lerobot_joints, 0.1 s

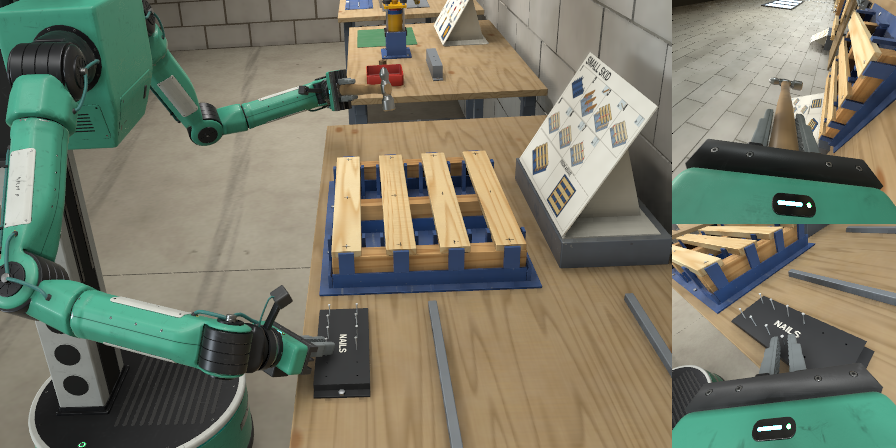R joints -1 45 13 74 -74 66 -81, 558 -545 31, 63 63 -46, 71 -71 0, 13. L joints 15 27 13 79 126 -80 8, 613 372 205, 40 -88 26, 11 -23 -97, 32. Torso joints 644. Base. Camera 647 -1528 749, -5 89 -45, 100 2 -6
{"right_j1.pos": -1.3, "right_j2.pos": 45.3, "right_j3.pos": 12.6, "right_j4.pos": 74.5, "right_j5.pos": -74.3, "right_j6.pos": 66.0, "right_j7.pos": -81.4, "right_grip.pos": 12, "left_j1.pos": 14.7, "left_j2.pos": 27.3, "left_j3.pos": 13.5, "left_j4.pos": 78.6, "left_j5.pos": 126.0, "left_j6.pos": -80.5, "left_j7.pos": 7.6, "left_grip.pos": 29, "t1.pos": 644.2, "forward.pos": 0.0, "left.pos": 0.0, "turn_left.pos": 0.0}

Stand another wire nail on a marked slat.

{"right_j1.pos": -1.1, "right_j2.pos": 45.4, "right_j3.pos": 12.4, "right_j4.pos": 74.3, "right_j5.pos": -74.4, "right_j6.pos": 66.3, "right_j7.pos": -81.7, "right_grip.pos": 9, "left_j1.pos": 14.7, "left_j2.pos": 26.7, "left_j3.pos": 13.8, "left_j4.pos": 78.3, "left_j5.pos": 126.9, "left_j6.pos": -80.8, "left_j7.pos": 7.2, "left_grip.pos": 0, "t1.pos": 644.4, "forward.pos": 0.0, "left.pos": -0.1, "turn_left.pos": 0.0}
